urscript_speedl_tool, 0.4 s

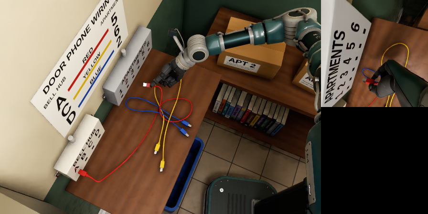R -38 1009 544, -75 30 -59, 0 89 46, 3, tips 16 33 124, 16 57 126, 7 45 63, -11 43 56, -22 41 51. Base. Camera 1112, -1 91 41, 100 1 0

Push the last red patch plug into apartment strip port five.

speedl(in_tool([0.062, 0.045, -0.104, 0.38, 0.46, 0.61]), a=5)
rq_move(255)
set_thumb([0.000, 0.000, 0.000])
set_index([0.000, 0.000, 0.000])
set_middle([0.000, 0.000, 0.000])
set_ring([0.000, 0.000, 0.000])
set_little([0.000, 0.000, 0.000])
set_base([0.000, 0.000, 0.000])
